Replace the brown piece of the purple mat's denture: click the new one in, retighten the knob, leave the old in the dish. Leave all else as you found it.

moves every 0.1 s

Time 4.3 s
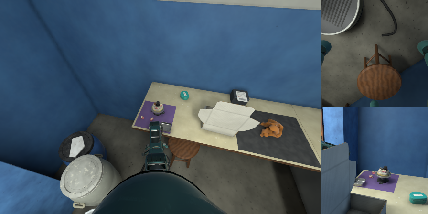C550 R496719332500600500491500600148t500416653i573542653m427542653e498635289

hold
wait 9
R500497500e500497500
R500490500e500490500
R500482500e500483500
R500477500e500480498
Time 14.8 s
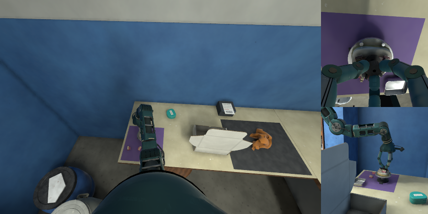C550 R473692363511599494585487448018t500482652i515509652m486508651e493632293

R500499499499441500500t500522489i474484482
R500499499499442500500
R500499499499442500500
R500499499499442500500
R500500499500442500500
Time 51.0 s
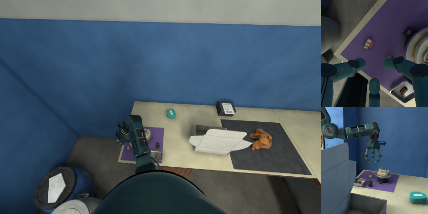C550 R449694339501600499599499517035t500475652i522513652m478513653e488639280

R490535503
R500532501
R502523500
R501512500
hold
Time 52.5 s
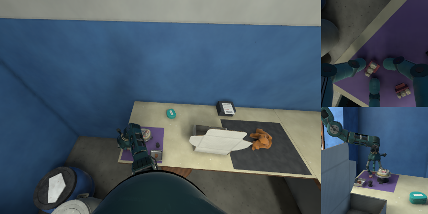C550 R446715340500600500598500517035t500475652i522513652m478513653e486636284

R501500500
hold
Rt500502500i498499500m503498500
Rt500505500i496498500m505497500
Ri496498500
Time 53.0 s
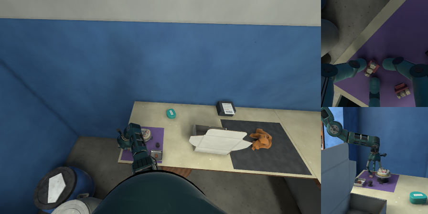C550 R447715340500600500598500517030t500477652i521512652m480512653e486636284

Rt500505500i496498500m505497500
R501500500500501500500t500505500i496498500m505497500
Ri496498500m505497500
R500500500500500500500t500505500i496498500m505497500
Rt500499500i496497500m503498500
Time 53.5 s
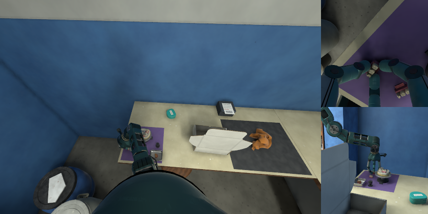C550 R447715340500600500599500517017t500483653i515509653m486508653e486637284

Rt500502499i497498499m503498498
Rt500505497i494496496m507496495
R500499500t500507497
R500494500t500507497i495497497m506496497
R500488500t500507497i497498499m504497499
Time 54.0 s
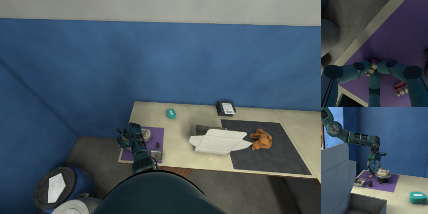C550 R447713340500600500599500517012t500483652i512507651m490506651e486637284

R500478500i497498499m503497499
R501469499i497497499m503497498
R500459500t500508497i497497498m503497498
R502455502t500509496i496496497m504496497
R510463512t500510496i495495497m505495497
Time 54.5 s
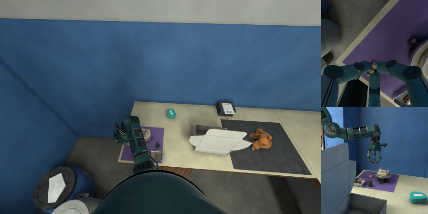C550 R447694341500600501599500517011t500484652i511507651m490506651e487639281

R520475524t500510495i495495497m506494496
R528487534i496495497m506494496
R531496537t500509496i496495497m505494496
R531500537i496494497m505494496
R529501533i496494497m505494496
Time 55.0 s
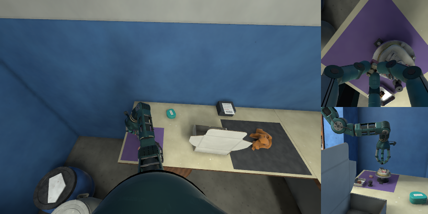C550 R462690358500600500599500517011t500484652i511506651m490506651e491631295

R522505525i496494498m505494497
R514509517i496494498m504494497
R507511508i497494497m504494497
R503511503t500510495i497494497m504494497
R500507500i497494497m503494497
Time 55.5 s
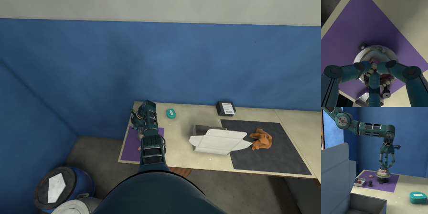C550 R468695365500600500599500517010t500484652i511506651m491505651e493624303

Ri497494497m503494497
Ri497494497m503494497
Ri498494498m503494498
Ri498494498m502494498
R500501499i498494498m502494498
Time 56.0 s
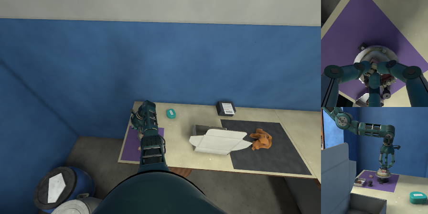C550 R468695365500600500599500517010t500484652i511506651m491505651e493624303

R500502497500499499500i498493498m502493498
R500503497i498493498m502493498
R500502498i498493498m502493498
R500502499t500510495i498493498m502494498
Ri498493498m502494498
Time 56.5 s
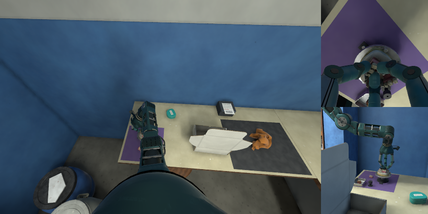C550 R468696364501600500598499518010t500484652i511506651m491505651e493625303

R500502500i498493498m501494498
Ri498493498m501494498
R500501501i498493498m502493498
R500501502i498493498m502493498
Ri499493498m502493498
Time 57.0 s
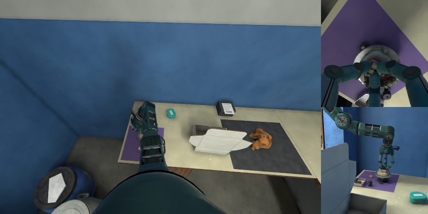C550 R468696364501600500598499518010t500484652i511506651m490506651e493624304

R499502502i499493498m502493498
Ri499493497m502493497
R500501500i499493497m502493497
Ri499493498m502493497
Ri499493498m502493498
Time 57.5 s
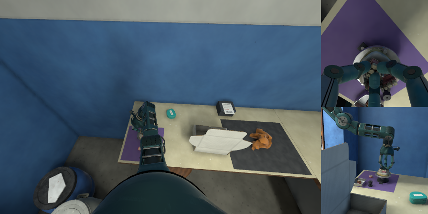C550 R468697364501600500598499518010t500484652i511507651m490506651e493624304

Ri498493498m502493498
R500500499i498493498m502493498
Ri498493498m502493498
Ri498493498m502493498
R499501500i498493498m502493498
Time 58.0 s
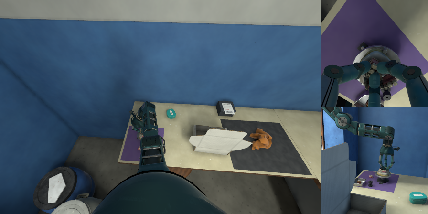C550 R468697364501600500598499518010t500484652i511506651m490506651e493624303

R499503500i499493498m502493498
R499504500i499493498m502493497
R500507500i499493498m502493497
R500509500t500511495i499493498m502493498
R500511499i499493498m502493498
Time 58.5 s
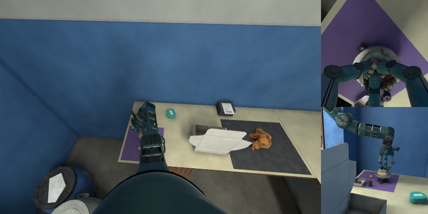C550 R468698365501600501598499518010t500484652i511506651m490506651e493623305

R499512499i499493498m502493498
R499512499t500508496i493496496m508495495
hold
hold
hold
R499506499
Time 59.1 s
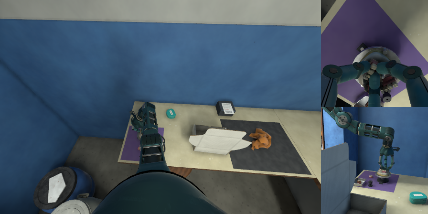C549 R468698365501600501598499518010t500483651i510506650m491505650e492623306

R499502499
R499500499
R499498499
R499497499
R499497499
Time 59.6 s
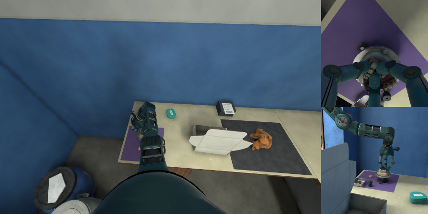C550 R468697364501600500598499518010t500483652i510506650m491505650e493624303

R499497500
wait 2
Rt500505498i497498498m504498498
Rt500500499i501500500m499500500
Rt500499500
R499496499t500498500i502501500m498501500
R500490499t500498500i502501500m498501500
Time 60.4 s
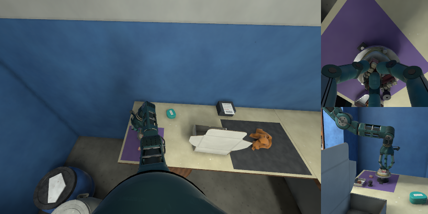C550 R468696364501600500598499518012t500482652i511506650m490506651e493624303

R503484497500499500500t500497500i503502500m497502500
R517485489500495500500t500494500i507504501m491505501
R532490479500491500500i508505502m491505502
R542496472500490501500i507504502m492505502
R545499470499491501500
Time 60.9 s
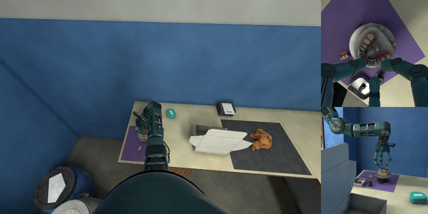C550 R477690358501600501596499526028t500475652i518511651m482511652e499632294

R545504471
R541510473i501501500
R528522481499495499500
R514531490499488500500
R505531496499486500500t500500501
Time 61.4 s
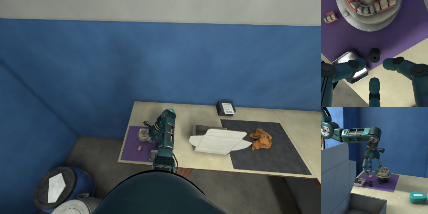C550 R496698345499600500592501540033t500475652i521512652m479512653e505637287

R501523500500488500500
R500511501500493499500
R500503500
hold
hold
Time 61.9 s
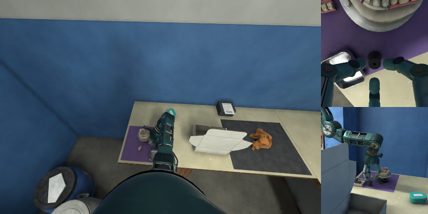C550 R497704345500600500587500550033t500475653i521512652m479512653e505635289

R500508500
R499517500
R500517500500499500500
R500512500
R500507500
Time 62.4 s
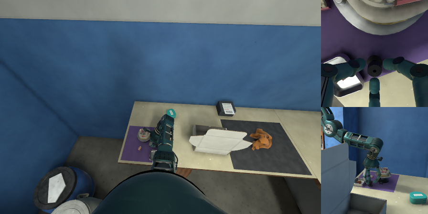C550 R497711345500600500586500551033t500475653i521512652m479512653e506634291

hold
hold
hold
Rt500506500i496498501m504497500
hold
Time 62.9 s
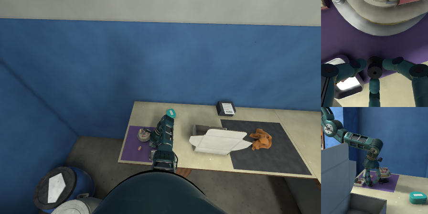C550 R497711345500600500586500551032t500476653i521512652m479512653e506634291

R500499500t500506500i496498500m505497500
R500499500500501500500t500506500i495497500m505497500
Rt500506500i495497500m505497500
R500500500500500500500t500503498i497498498m503498498
Rt500507496i491495495m509495495
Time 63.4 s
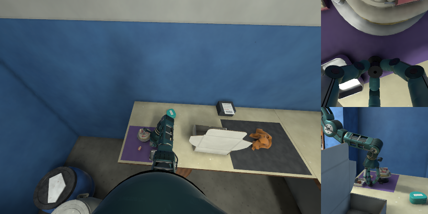C550 R497711345500600500587500550021t500482653i517510653m484509653e506634291

R500499500t500511493i486492491m514492491
R500492500t500512494i484491491m516491491
R500485500500501500500
R500477500500507500500
R500472500500513500500
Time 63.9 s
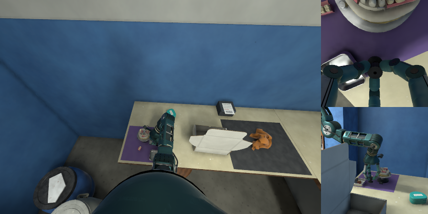C550 R497705345500600500588500547019t500483652i516509652m485509652e505636288

R500472500500516500500
R500473500500517500500
R497468502500515500500
R492464507500510500500
R480474517500500500500
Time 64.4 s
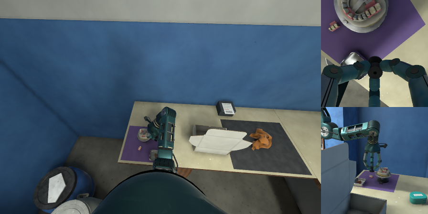C550 R494687347500600500598500522019t500483652i516509652m485509652e505638285

R470489525500491500500
R467498526500485500500
R471500524500482501500
R476500520500481501500
R479500517500482500500
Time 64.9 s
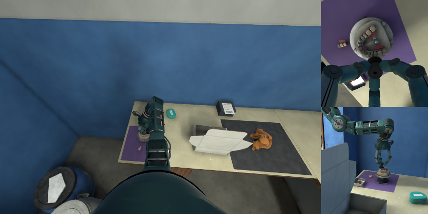C550 R479686359500600500587500549019t500483652i516509652m485509652e499627300

R481502515500485500500
R482504514500488500500
R488507510501493500500
R495509504
R500507500
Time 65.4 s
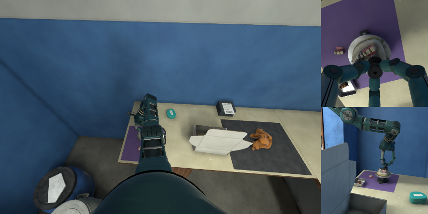C550 R473689364500600500579500561019t500483652i516509652m485509652e494616310

R500502500500500501500
hold
hold
R500502499
R500504499
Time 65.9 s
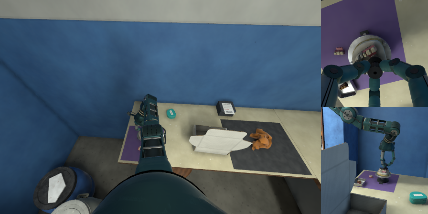C550 R473690364499600500579500561019t500483652i516509652m485509652e494615311

R500504499
R500502500
R500501500
R500501500
R500502500
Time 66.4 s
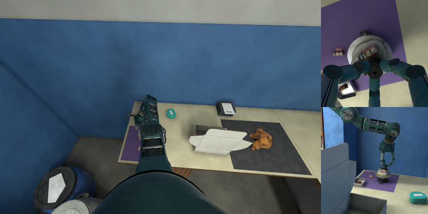C550 R473691364499600500579500561019t500483652i516509652m485509652e494615311

R500502500
R500502500
R500502500
R500503500
R500503500
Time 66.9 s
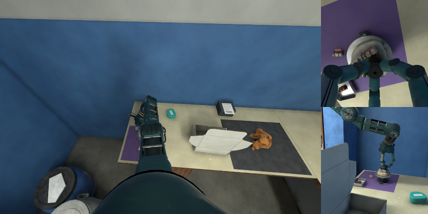C550 R473692364499600500579500561019t500483652i516509652m485509652e494614312

R500502500
hold
hold
R500501500500518500500
R500501500500537500500
R500500500501547500500
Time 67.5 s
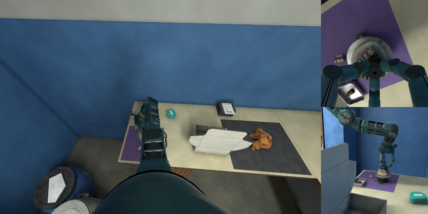C550 R473693364500600500592500539019t500483652i516509652m485509652e495621307

R500501500500550500500
R500501500500551500500
R500501500500551500500
R500501499501550500500
R501501499501550500500
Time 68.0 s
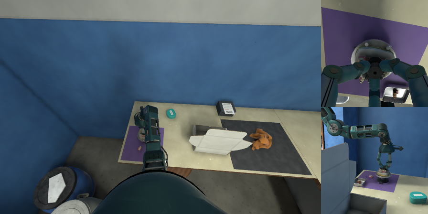C550 R473693364500600500587500450019t500483652i516509652m485509652e496635290

R501501499501550499500
R500501499500549499500
R500500499501534500500
R500500499501514500500
hold
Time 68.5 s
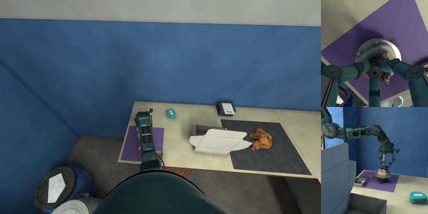C550 R473693364499600501538501407019t500483652i516509652m485509652e493639282

hold
Rt500507497i491495496m509495496
Rt500501499i498499499m502499499
Rt500499500i501500500m499500500
R500501499499496499500t500499500i501501500m499501500
R500501499498477498500t500498500i501501500m498501500
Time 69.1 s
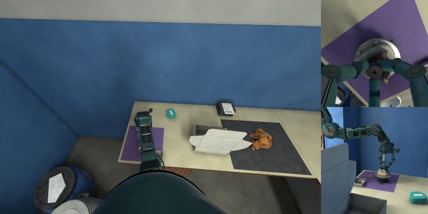C550 R473693364501600500543500410023t500480653i518510652m483510652e493638283

R500500500497457498500t500498500i502501500m498501500
R500500501496447498500t500498500m498501500
R500499501497443497500t500499499m498501500
R500499501498442496500
R500499500499442496500t500499500
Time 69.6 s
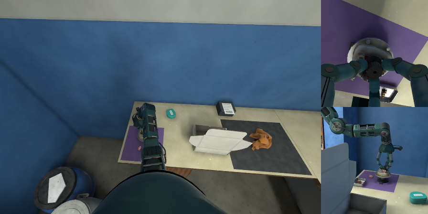C550 R473693364509600499599491487028t500478652i519511653m481511652e494631295

R499499500500442496500
R499499500500442496500
R500499500500442497500i501500500m499500500
R500499500500442499500
R501499500500442500500
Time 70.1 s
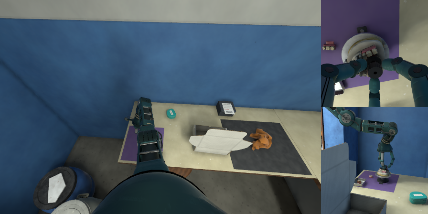C550 R473693364508599511558486580030t500477652i520512653m480511652e490620307

R501499500499442500500
R500499500499442500500
R500499500499442500500
R500500499500442500500
R500499500500442500500
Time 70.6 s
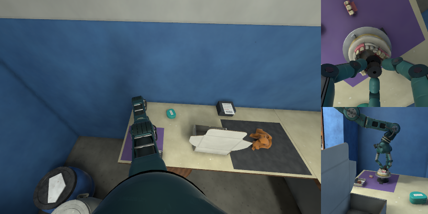C550 R473693364494599512458486590030t500477652i520512653m480512652e485612312

R501500500500442499500
R500499501500442499500
R500500500500442500500
R500500501500442500500
R500501501500442500500
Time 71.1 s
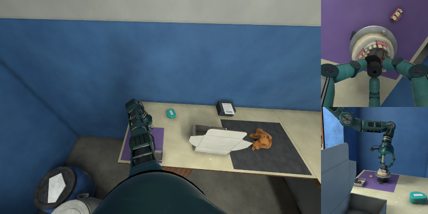C550 R473692364486599500401486506030t500477652i520512653m480512652e483621304

R500500500500442500500
R500500500501442500500
R499500500501442500500
R499500500500443500500
R499500500500442500500
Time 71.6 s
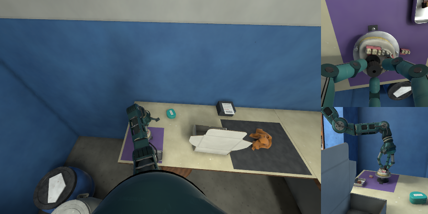C550 R473692364493599488447486416030t500477652i520512653m480512652e486631294

R500500500500442500500
R501500500501445500500
R500500501501464501500
R501500501501485501500
R500500500500497500500
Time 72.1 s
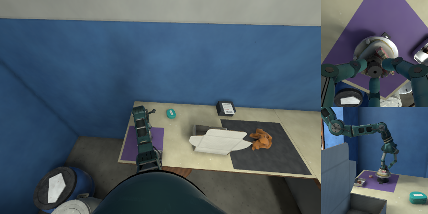C550 R473692365501599488509487401030t500477652i520512653m480512652e489634290

hold
R500500500
Rt500502500i498499500m502499500
Rt500505500i495497500m504498500
R500500499500501500500t500505500
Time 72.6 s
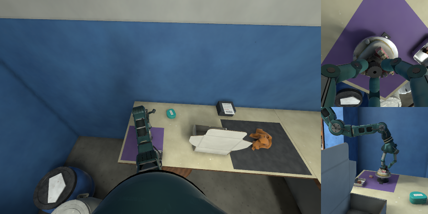C550 R473692364501599487508487401024t500480652i518510653m482510652e489634290

Rt500505500i495497500m504498500
Rt500501499i499499499m501499499
R500500500500501500500t500505497i493496496m507496496
R500500500500504500500t500510495i487492492m513493493
R500500500500521500500t500514494i483490491m516491492
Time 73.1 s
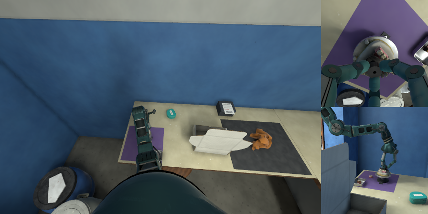C550 R473692364501599487502487401020t500482652i515509652m484509652e489634290

R501500499500542500500t500513494i484491491m515491492
R501499499500554500500
R500499499500557500500
R500499499500558500500i485491492
R500499499500558500500
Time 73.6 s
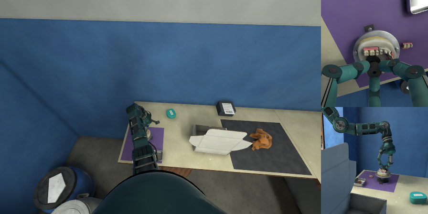C550 R473692364489599492424487436019t500482652i515509652m484509652e485630294

R500499499500558499500
R500499499500559499500
R499499500500558500500
R499499500500558500500
R499499500500558500500
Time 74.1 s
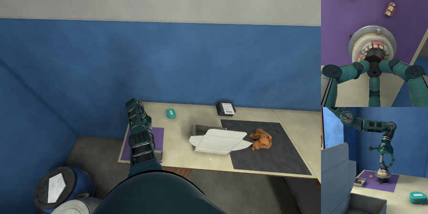C550 R473692364489599507412487545019t500482652i515509652m484509652e482620305

R499499500500558501500
R499499500500558501500
R499499500500558501500
R499499500500558501500
R500499501500558501500
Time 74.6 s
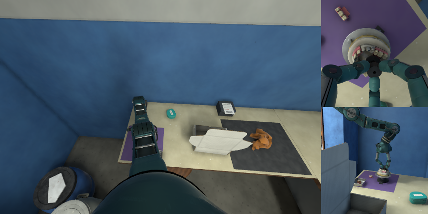C550 R473692364500599513497487599019t500482652i515509652m484509652e485613312

R500500501500558500500
R500500501500558500500
R500500501501558501500
R500500501501558501500
R500500501501558500500
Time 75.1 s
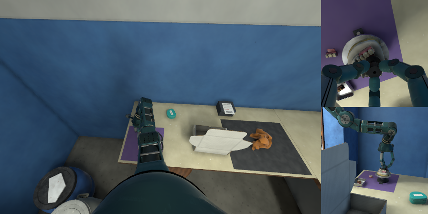C550 R473692364512599507586487550019t500482652i515509652m484509652e491621306

R500500501500558500500
R500500501500558500500
R501500500501558500500
R501500500501558500500
R501500500501558500500
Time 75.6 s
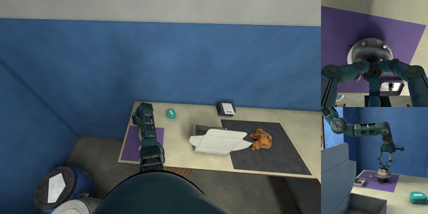C550 R473692364511599493585487449019t500482652i515509652m484509652e493631295

R501500500500558500500
R501500500500555500500
R500500500501536500500
R500499500501515499500m515490492
Rm515490492
